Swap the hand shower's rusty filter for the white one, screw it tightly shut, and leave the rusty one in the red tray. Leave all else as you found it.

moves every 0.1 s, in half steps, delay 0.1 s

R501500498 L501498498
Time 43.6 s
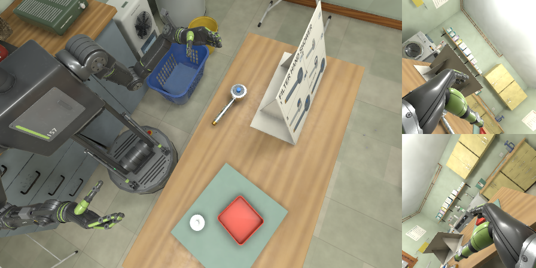C570 R417651257578489562561491421096t515488623i521606624m504606625r487607622l472604602e294682242 L491645389524483404406522472096t515512623i521394624m504394625r487393622l472396602e399699397

hold
Li501500500r500511501l500502501
Li502500500m501500500r500542494l502524507
Li502500500m502500500r502563467l506554496
Lr503550448l507560468
Ll505537455
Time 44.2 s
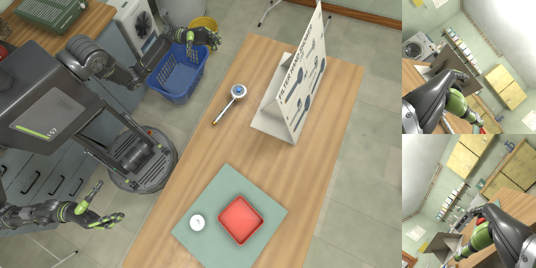C570 R418651257578489562561491421096t515488623i521606624m504606625r487607622l472604602e294682242 L491645389524483404406522472096t515512623i523395624m505394625r488439613l474425609e399699397

Ll501510465
Ll500500486
Lr500499495l500499495
Rm500498500 Ll500499497
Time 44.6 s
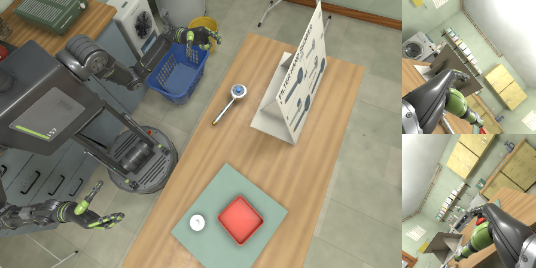C570 R418651257578489562561491421096t515488623i521606624m504606625r487607622l472604602e294682242 L491645389524483404406522472096t515512623i523394624m506394625r490461570l478462563e399699397

Ri498500500m500481499r500489501l500498501 Lr500500498l501500498
Ri496500500m500456485r500458494l502476507 Lr500500499
Ri495500500m502445462r502437467l506446496
Rm502460457r503450448l507440468
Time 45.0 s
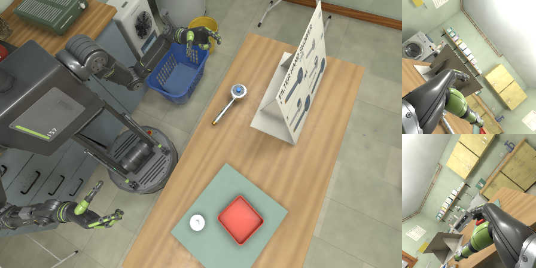C570 R418651257578489562561491421091t515488623i519605624m504583622r487589622l472597606e294682242 L491645389524483404406522472096t515512623i523394624m506394625r490460567l479461560e399699397

Ri498500500m502483470l505463455
Rl501490465
Rm500499494l500500486
Rm500500495r500501495l500501494
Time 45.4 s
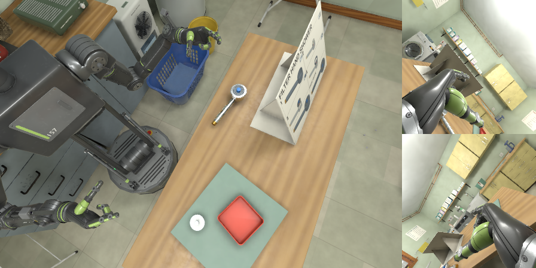C570 R417651257578489562561491421071t515488623i515605624m506543579r490539571l479538566e294682242 L491645389524483404406522472096t515512623i523394624m506394625r490460566l479461560e399699397

B500504504
B501514514
B501527527
B502539539
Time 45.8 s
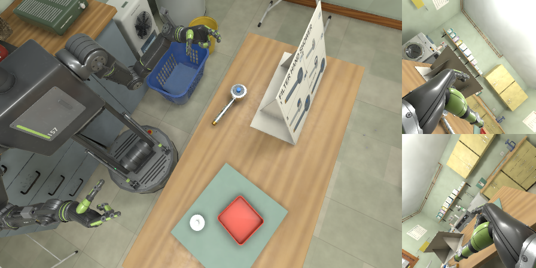C570 R420651259577488563562491422072t515488623i515606624m506543574r490540566l479539560e297682243 L490645393526483405407522471096t515512623i523394624m506394625r490460566l479461560e400699400

B502548547
B501553551
B501554554
B501552553
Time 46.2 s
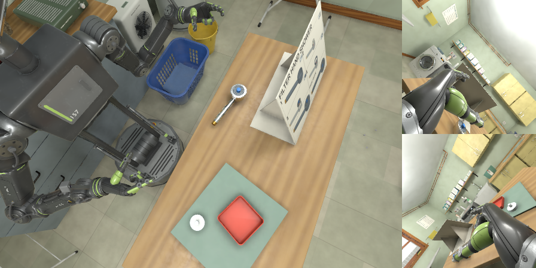C570 R444651286567489573573491432072t515488623i515606624m506543574r490540566l479539560e324682252 L496646427539483409412522458096t515512623i523394624m506394625r490460566l479461560e404699421

B501546546
B501537537
B501525525
B501513513
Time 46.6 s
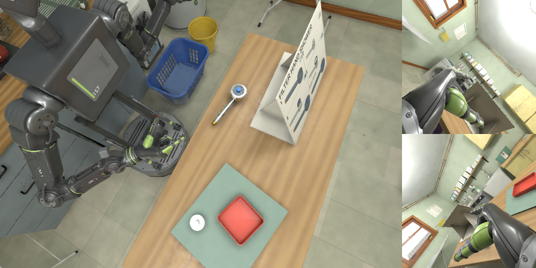C570 R464651315556489582582491443072t515488623i515606624m506543574r490540566l479539560e349682264 L494646463551483416419522446096t515512623i523394624m506394625r490460566l479461560e404699443

hold
hold
hold
hold
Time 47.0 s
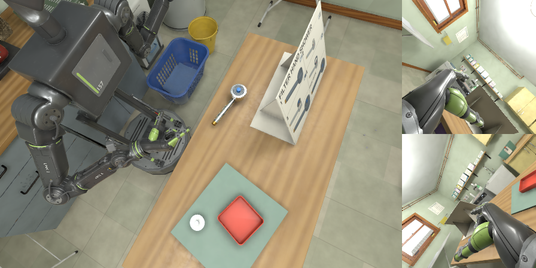C570 R465651319554488583583491445072t515488623i515606624m506543574r490540566l479539560e353682266 L493645467553483417420522444096t515512623i523394624m506394625r490460566l479461560e404699446

hold
hold
hold
hold
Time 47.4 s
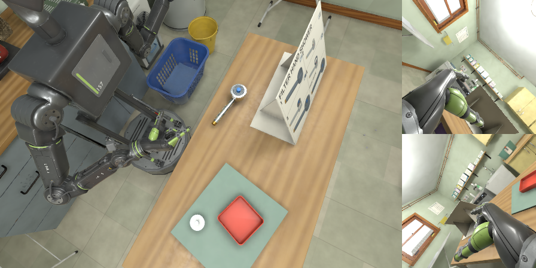C570 R466651319554489583583491445072t515488623i515606624m506543574r490540566l479539560e353682266 L493646468553483417420522444096t515512623i523394624m506394625r490460566l479461560e404699446

R517512499496504507500t500508502i500493502 L509502478511506499500t500492501i500508501m500508500
R535526502489506515500t500512501i500489501 L519508458525512499500t500489501m500511500
R550538507483508522500t500512501i500487501 L532514437539518497500t500492501i501507501m500505500
R558548509474510530500t500511500i500488500 L541518414549524496500t500499500i501501500
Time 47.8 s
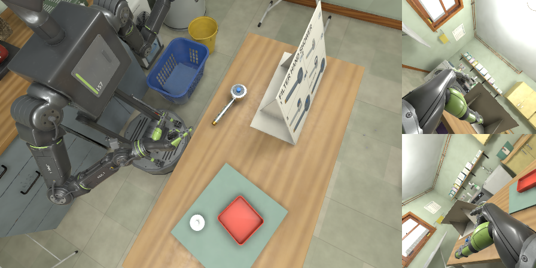C570 R469654320557495582582493443061t515495625i515598626m506543574r490540566l479539560e357683266 L495647463549490414418527450089t515505624i523401625m506401625r490460566l479461560e405698447

R557554513464508535500t500511500i500488500 L547520395559530497500t500495501i500504500m500503500r500500499l500499499
R553556517457506539500t500511500i500488500 L551522384568534498500t500499500i500502500m500503500r500499500l500499500
R547552519455506538500t500511500i500495500 L552524378570534497500t500496500
R542548519457506537500t500503500i500495500 L554524374571534495500t500501500i500499500
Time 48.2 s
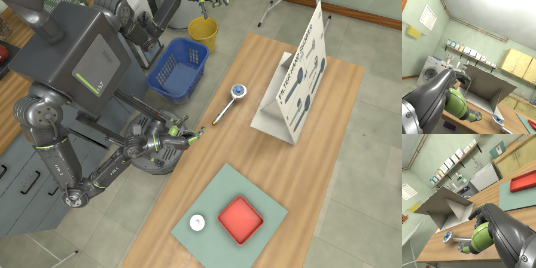C570 R482667323558529576579498439039t515509625i515582625m506543574r490540566l479539560e374681263 L504653441529529409411544485081t515500625i524406626m506404625r490460566l479461559e414695456

R536540518462504534500t500502500e595482512 L553522376569532494500
R531534516466502529500t500502500e585480516 L550522377568532496500t500502500r500501500
R524526510475502521500t500499500e564486518 L543520390562528496500
R517518507483502514500t500504499i500495499m500500499r500500499l500500499e543492516 L536518402554524496500
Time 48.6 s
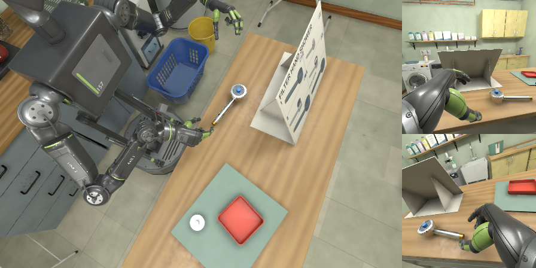C570 R490678327549564560578500437031t515514625i515578625m506543574r490540566l479539560e394678266 L515661415509572431416542533082t515501625i524405626m506404625r490459566l479460560e432683468

R508508502491502508500t500500499i499500500m500501500r500500499l501500500 L534514412547520496500e598440495
R500502500t500505500i500496500m500500499 L532512416545518495500e599448472
R498500499t500500501i500502500m500500501r500500501 L530510417543520497500e595458450
R498498499500500500500 L528510417541520496500
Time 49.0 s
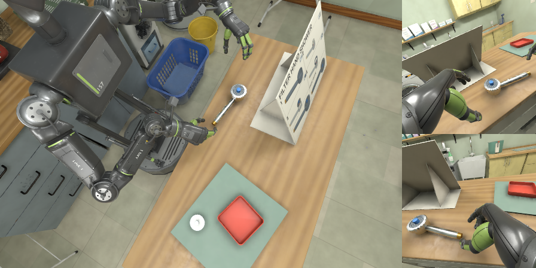C570 R493682327544572554577500436028t515516624i515576625m506544574r490540566l479539559e401677268 L523666396502593463425526561082t515502625i524405626m506404625r490460566l479460560e454669467

Rt500499500 L527510418537518497500
L523510425532516497500
L516508442526514498500
L511504459518510497500
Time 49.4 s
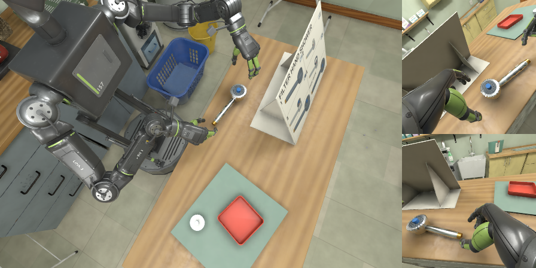C570 R493682327544572554577500436029t515516625i515577625m506543574r490540567l479539560e401677268 L529669382500599488434509575082t515502625i524405626m506405625r490460566l479460560e472662451

L505502476509506499500
L500500492
hold
hold
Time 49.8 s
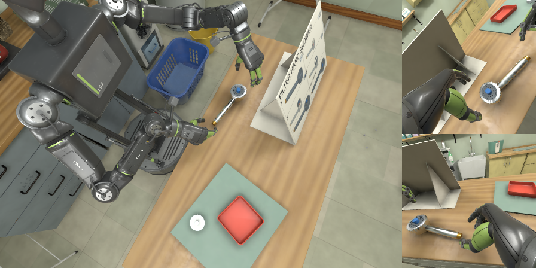C570 R493682328544572554577500436029t515516624i515577625m506543574r490540567l479539560e401677268 L531671375500600500440500580082t515502625i524405626m506405625r490460566l479460560e476660444

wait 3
R496496499 L496494499
hold
R496498499
hold
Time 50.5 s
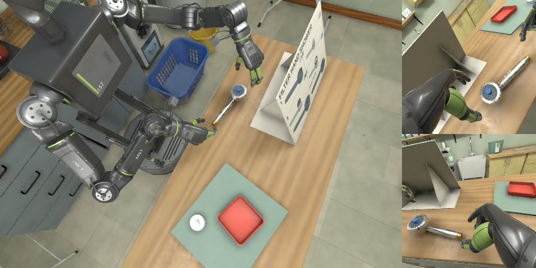C570 R493681327544572554577500436029t515516624i515577625m506543574r490540567l479539560e401677268 L531671375500600500439500580082t515502625i524405626m506405625r490460566l479460560e476660444

hold
R510508516 L488512486
R522520532500498500500 L477528474502500501500
R529528542 L473540471
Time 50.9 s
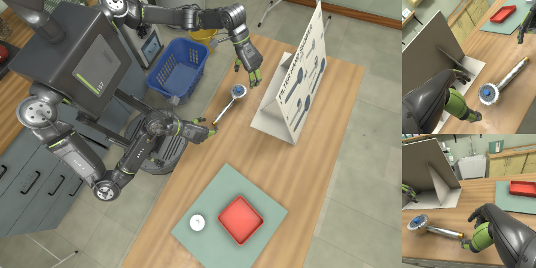C570 R494682329544572554577500436029t515516624i515577625m506543574r490540567l479539560e401677269 L530672374500600500439500579082t515502625i524405626m506405625r490460566l479460560e476661444

R532532545498498499500 L475544471
R525530535 L481538480
R514528521 L488532490
R509526513 L494530494
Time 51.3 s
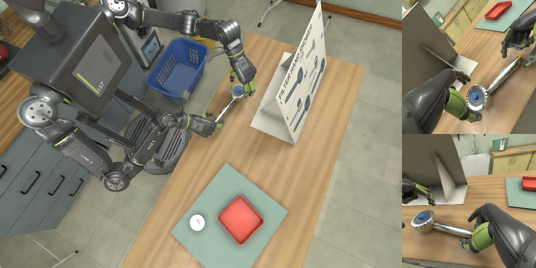C570 R501690338543572554578500437029t515516624i515577625m506543574r490540567l479539560e407681278 L525682368500600500439499580082t515502625i524405626m506405625r490460566l479460560e473666443

R505526510e503506509 L497528497
R503514505 L498516499
R499502502
hold
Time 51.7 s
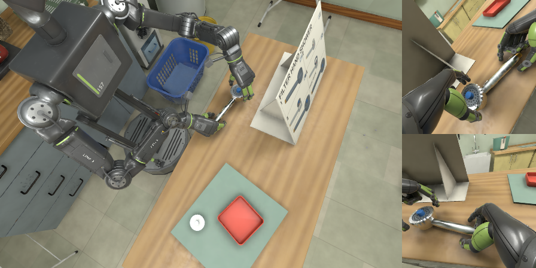C570 R502695340543572554578500437029t515516624i515577625m506543574r490540567l479539560e407682280 L525687367500600500439500580082t515502625i524405626m506405625r490460566l479460560e471669443

hold
Rt500507500i500495500
Rt500513500i500489500
Rt500512500i500489500
Rt500510500i500489500
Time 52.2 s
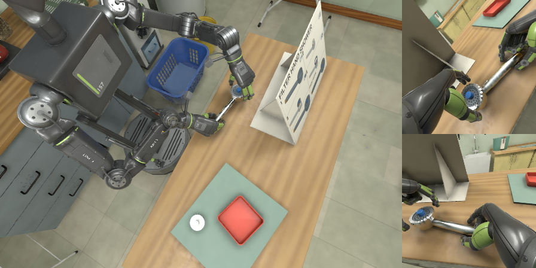C570 R502695340544572554578500437016t515525625i515570625m506543574r490540567l479539560e407682280 L525687368500600500439500580082t515502625i524405626m506405625r490460566l479460560e471669443

Rt500503499i500497499m500500499r500500499
Rt501506498i501495498m500500497r500500497l500500498
Rt501509497i502492497l500500497
Ri501492498m500500497r500500497
Rt501509498i501491498m500500497r500500497l501500497
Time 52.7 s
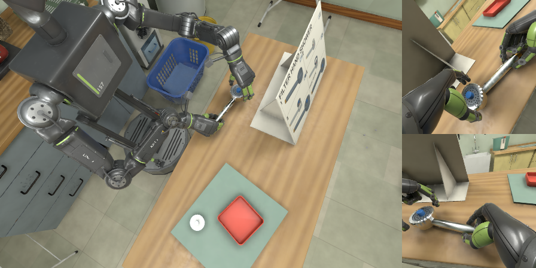C570 R502695340543572554578500437009t516530624i516565624m506544572r490540564l479539557e407682280 L525687368500600500439500580082t515502625i524405626m506405625r490460566l479460560e471669443

Rm500500497r500500497
Rm500500497r500500497l500500498
Rt501510498i501490498m500500497r500500497l500500498
hold
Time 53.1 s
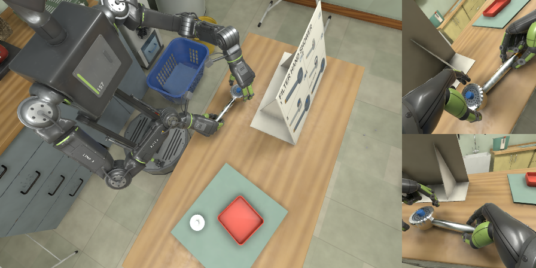C570 R502695340544572554578500437009t516530624i516565625m506544568r491540560l479539555e407682280 L525687368500600500439500580082t515502625i524405626m506405625r490460566l479460560e471669443

R498496499m500500497r500501498l500501498
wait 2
Rt501510497m500501498r499501498l500501499 Lt500496500i500504500m500505500
hold
Li500504500m500505500
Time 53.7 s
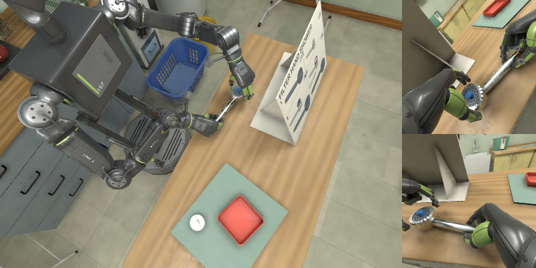C570 R502695340544572554578500437009t515530624i516565625m506544564r490541557l479541552e407682280 L525687368500600500439500580077t515499625i524407626m506407625r490460566l479460560e471669443

Rr500502499l500501499 Lt500497500i500504500m501505500
Lt500497500i500504500m501505500
Lt500497500i500504500m500505500
Lt500502500i500504500m500505500
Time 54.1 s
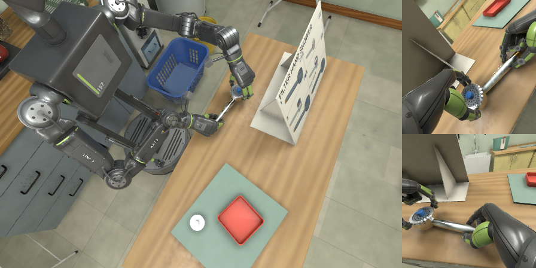C570 R502695340544572554578500437009t515530624i515565625m506545563r490543556l478542551e407682280 L525687368500600500439500580069t515496625i524412626m507413625r490460566l479460560e471669443

Li500504500m500505500
Li500504500m500500499
Lt500501500i500505500m500499500
Lt500501500i500505500
Lt500494500i500503500m500504500
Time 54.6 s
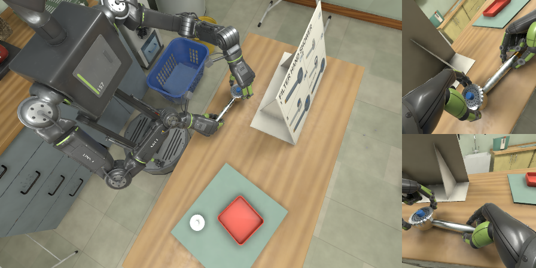C570 R502695340544572554578500437009t515530624i515565625m506545563r490543556l478542551e407682280 L525687368500600500439500580068t515498625i524417626m506415625r490460566l479460560e471669443

Lt501479500i499509499m500511498r500500497l500500498
Lt501465497i499515498m499517497
L498496499500486500500t502463495i499517497m499516496r500500497l500500497
L498496499500464500500t502462494i498519497m499518496r500500497
